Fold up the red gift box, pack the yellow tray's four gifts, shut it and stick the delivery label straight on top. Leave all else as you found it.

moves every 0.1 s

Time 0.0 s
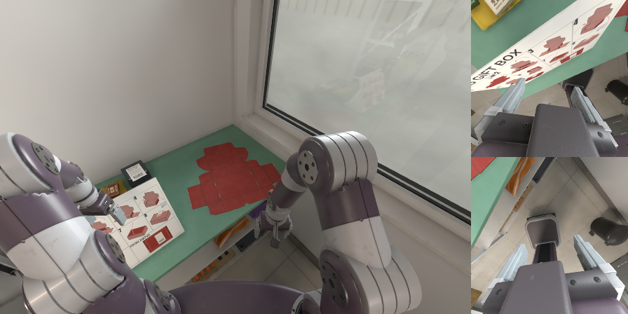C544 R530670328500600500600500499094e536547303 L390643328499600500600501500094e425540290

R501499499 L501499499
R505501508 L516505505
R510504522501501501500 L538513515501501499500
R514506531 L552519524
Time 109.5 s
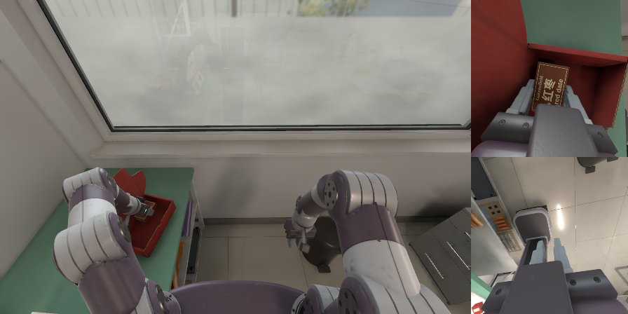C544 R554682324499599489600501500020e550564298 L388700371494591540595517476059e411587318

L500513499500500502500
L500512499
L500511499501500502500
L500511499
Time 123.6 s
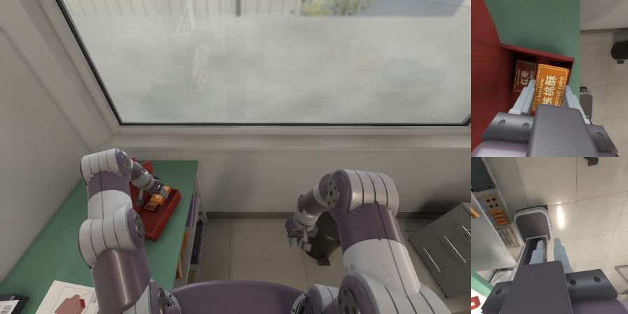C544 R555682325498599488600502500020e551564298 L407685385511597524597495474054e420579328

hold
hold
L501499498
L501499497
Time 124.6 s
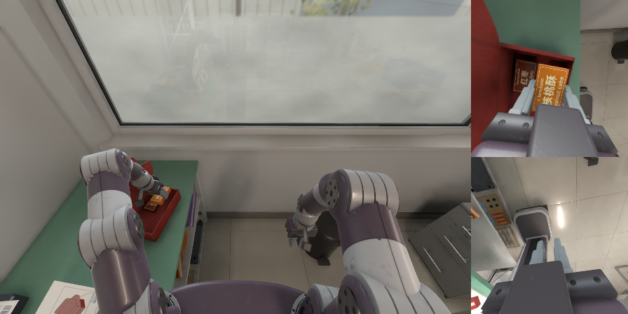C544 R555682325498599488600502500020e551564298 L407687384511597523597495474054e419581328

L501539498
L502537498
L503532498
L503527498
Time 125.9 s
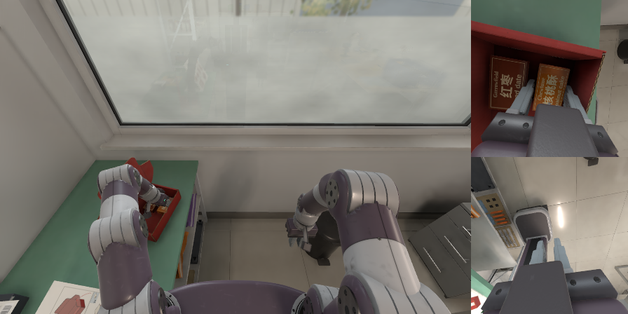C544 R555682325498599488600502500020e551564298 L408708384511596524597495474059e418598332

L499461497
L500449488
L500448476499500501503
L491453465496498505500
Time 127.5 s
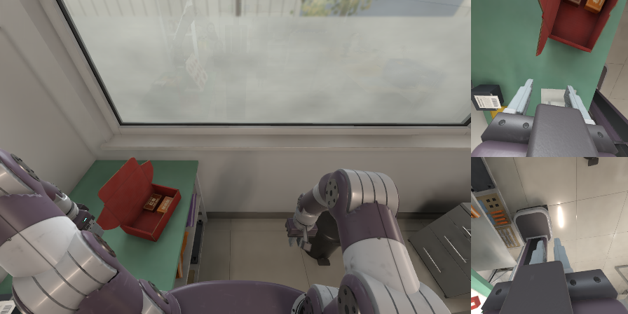C544 R555682325498599488600502500020e551564299 L373653322496600505599505488065e413546288

L471476451497497498500
L472484450497497498500
L474493450498496499500
L476506449498496499500
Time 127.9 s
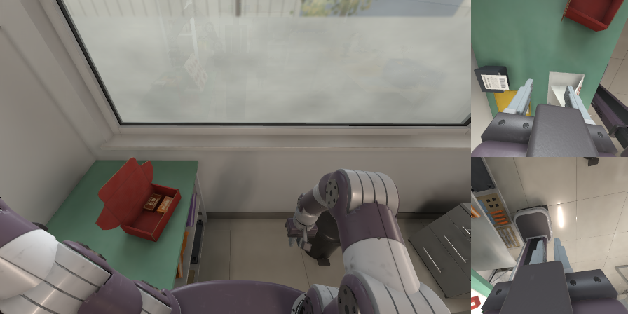C544 R555682325498599488600502500020e551564299 L359645299499600502600501493065e409544278

L477516448498497499500
L478524448499497499500
L479528448499496499503
L479530448499496500500
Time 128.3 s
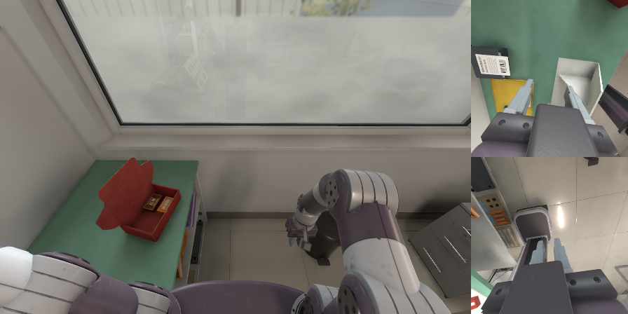C544 R555682325498599488600502500020e551564299 L351653280501600501600499498065e399551269

L480530448499497500500
L480530448499497500500
L480530449499496501500
L480530449500496502500
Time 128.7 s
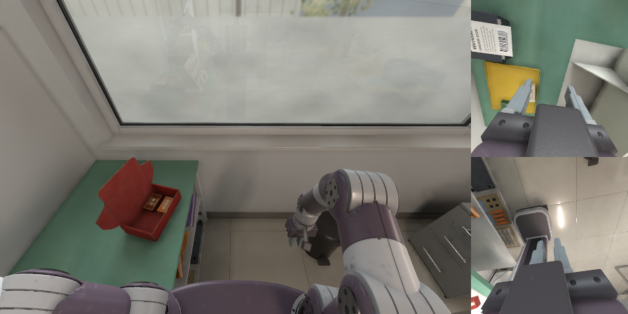C544 R555682325498599488600502500020e551564299 L342666259503600500600497503068e388562258

L479530448501496502500
L479530448500496501500
L480531449499497502500
L481529452499497502500
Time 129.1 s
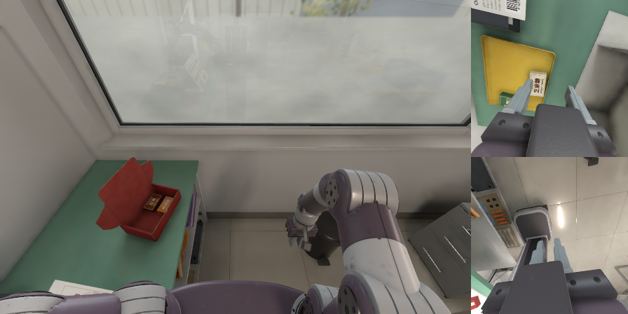C543 R555682325498599488600502500020e551564299 L331680235502600502600498508068e381578245

L483525456498497502500
L489516470
L495507486
L499502496499499501500
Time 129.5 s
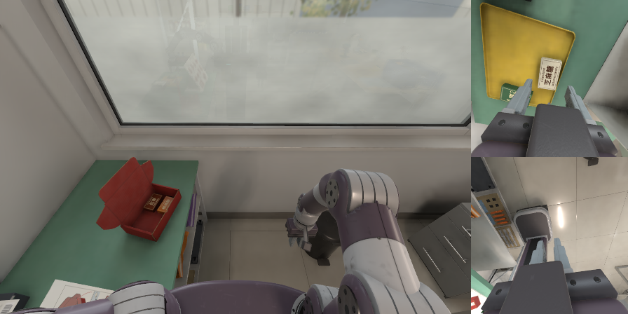C543 R556682325498599488600502500020e552564299 L326688222501600501599499511068e378589238

hold
hold
hold
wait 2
L501499501
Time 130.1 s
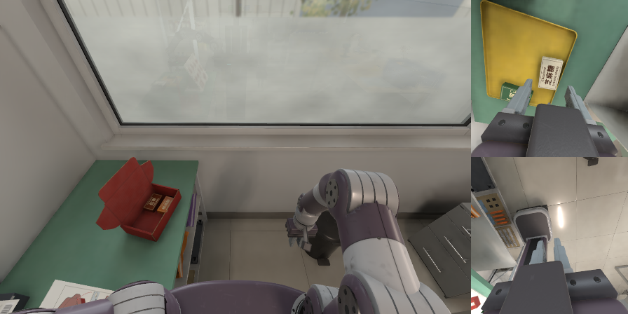C543 R555682325498599488600502500020e551564299 L326688221500600500599500512068e378589238

hold
hold
hold
L500515499
L500530498
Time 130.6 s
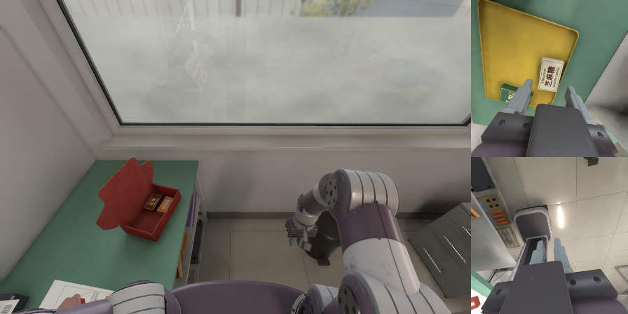C543 R555682325498599488600502500020e551564299 L326693221500600500599500512068e377591238

L500535499
L500531499
L501527500
L502523500
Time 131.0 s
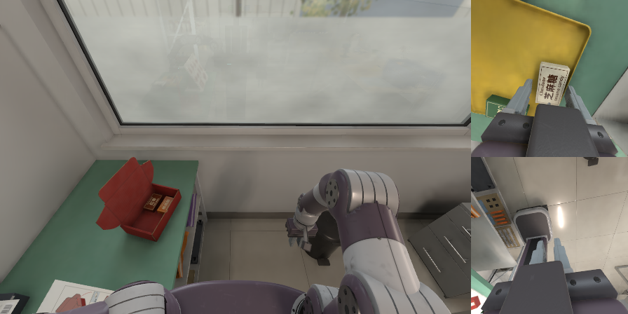C543 R555682325498599488600502500020e551564299 L326706221501600500599499512068e376604237

L503514501
L504504501
L503499500
hold
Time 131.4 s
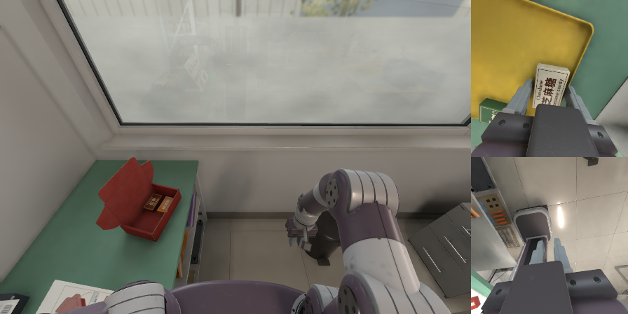C543 R555682325498599488600502500020e551564299 L326708221500600500599500512068e376606237

hold
L501499501500500500493
hold
L501498500500500500493
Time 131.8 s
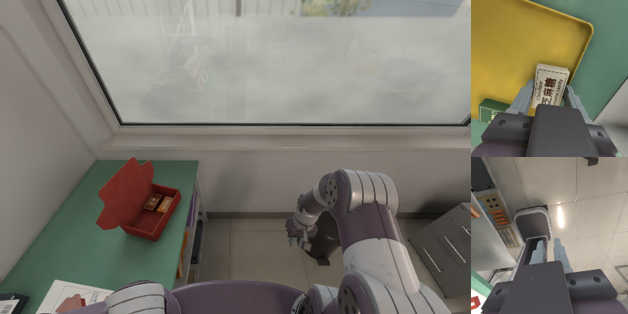C543 R555682325498599488600502500020e551564299 L326708221500600500599500512054e376606237

hold
L501499500500500500493
hold
hold
hold
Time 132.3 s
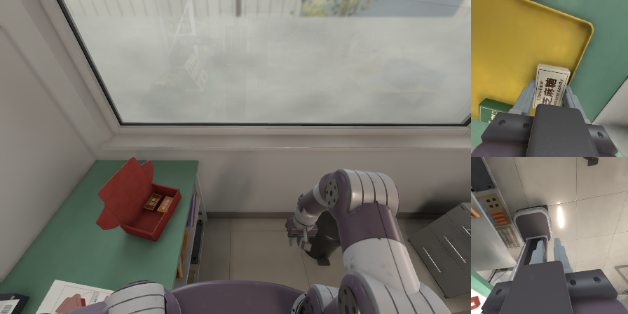C543 R555682325498599488600502500020e551564299 L326708221500600500599500512054e376606237

L501480500
L500461500
L500452500
L502453502500500500500
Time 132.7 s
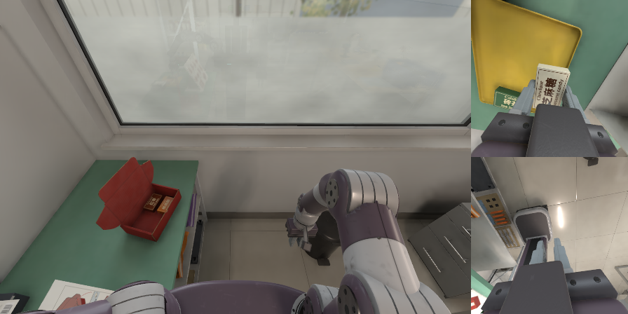C543 R555682325498599488600502500020e551564299 L326694221500600500599501512054e377595237

L504454510
L507455520500501500500
L511456532500502500500
L514456541500503500500
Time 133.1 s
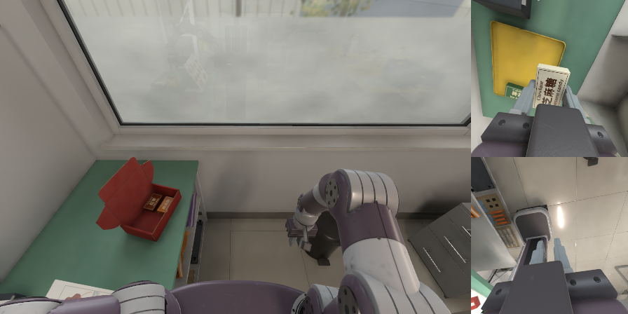C543 R555682325498599488600502500020e551564299 L330675231498600499599502510054e382577243

L515456545500503500500
L515456546501503500500
L515457545501503500500
L515457545501503500500
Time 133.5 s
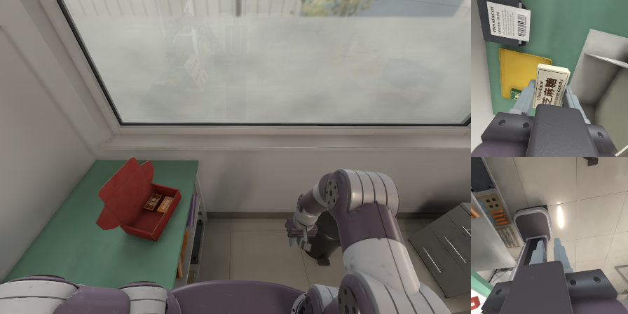C544 R555682325498599488600502500020e551564299 L335660248497600499600503506054e390560254

L517460546501503501500
L518463547501503501500
L522471548501503501500
L525479550501503500500
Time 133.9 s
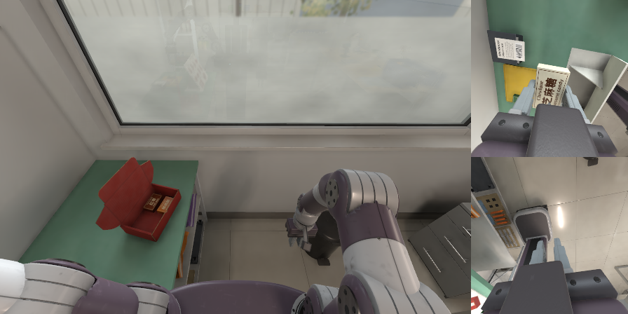C544 R555682325498599488600502500020e551564299 L344644270494600500600506501054e401548264

L529488552501504500500
L532494553501505501500
L533497553502505501500
L534497553502504501500
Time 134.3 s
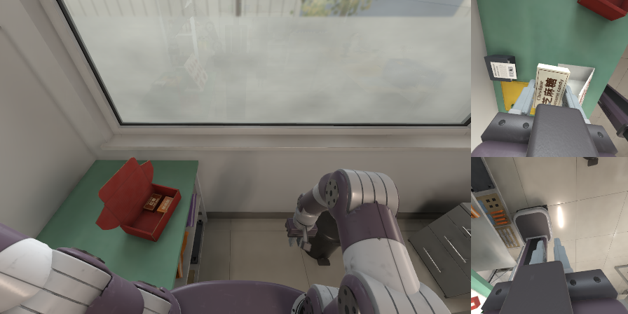C544 R555682325498599488600502500020e551564299 L356642292493600501600507495054e411543273

L534498553502504500500
L534498554503505500500
L533498554503505500500
L533498553502505500500
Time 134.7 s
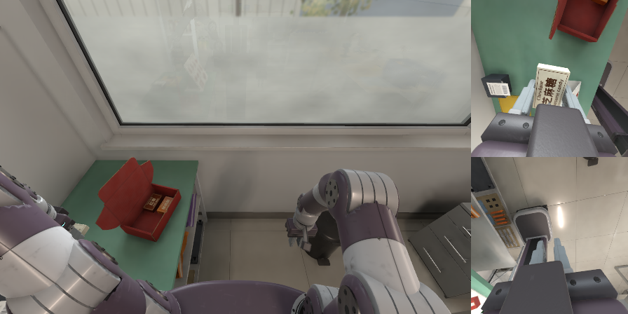C544 R555682325498599488600502500020e551564299 L370642315492600504599509489054e418541282

L531502552502505499500
L529508550503504499500
L523518546502504500500
L517529542500504502500
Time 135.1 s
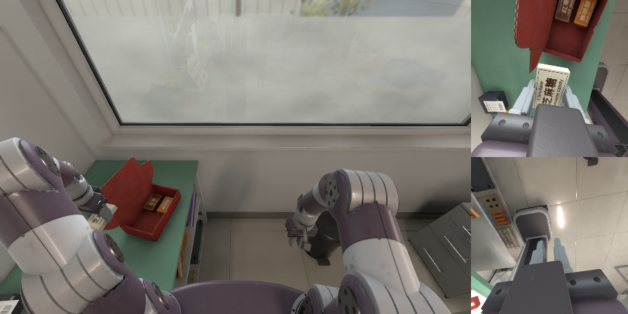C544 R555682325498599488600502500020e551564299 L380648336492600505598509482054e420545293

L512540539500504503500
L508547536500503503500
L506551535500503504500
L505552534499503504500
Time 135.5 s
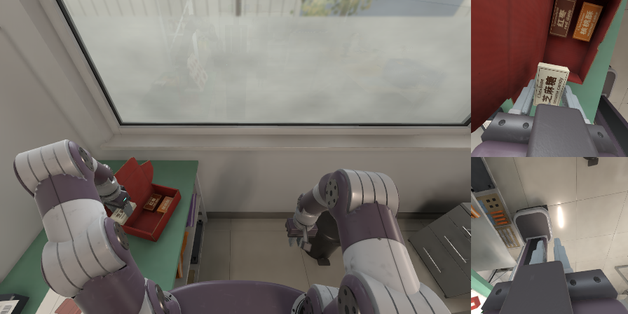C544 R555682325498599488600502500020e551564298 L383665350488599504597512478054e417558309

L505549532500503504500
L505544528501503503500
L504529518501502502500
L502513509
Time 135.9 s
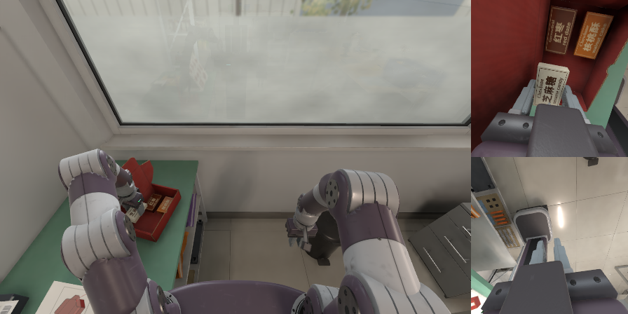C544 R555682324498599488600502500020e551564298 L385684362484599503595516475054e416574321

hold
hold
hold
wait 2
L501499499
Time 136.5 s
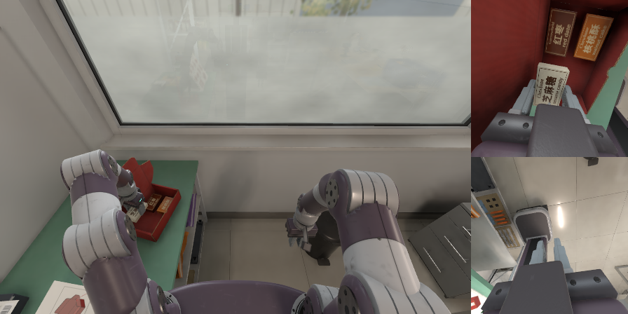C544 R555682325498599488600502500020e551564298 L385685363484599504595516475054e416575322

L501499498
hold
hold
hold
L500518499
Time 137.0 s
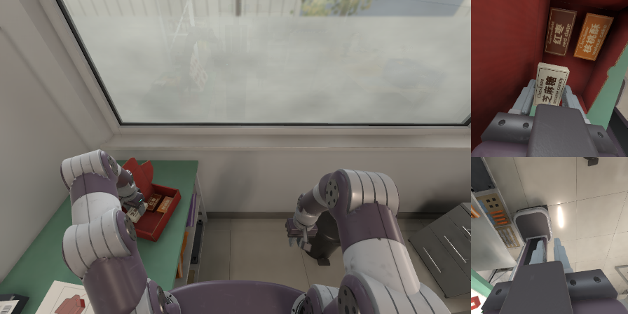C544 R555682325498599488600502500020e551564298 L385685363484599504595516475054e416575322

L499537498
L499542498
L499535500
L499530500
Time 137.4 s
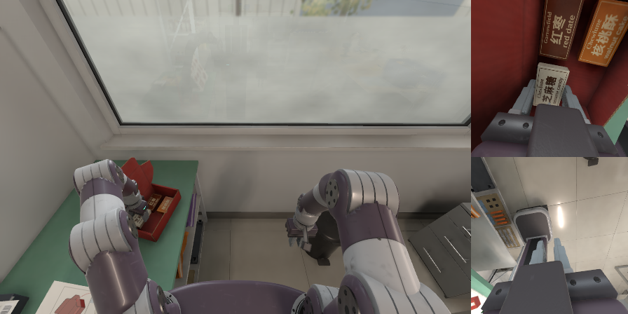C544 R555682325498599488600502500020e551564298 L384701363485599504595516475054e413588325

L499525499
L500514499
L501504499501501501510
L501504499500501501505
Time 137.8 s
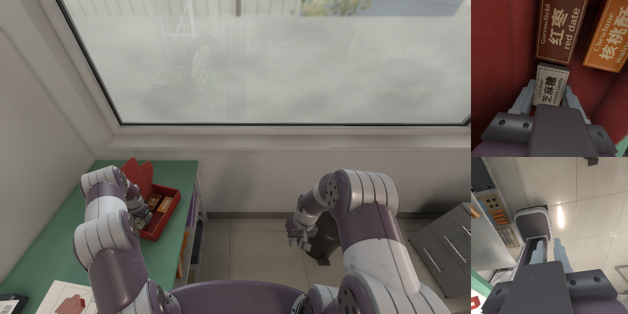C544 R555682325498599488600502500020e551564299 L384707363484599504595516474065e412594327

hold
hold
L500498498501500500500
hold
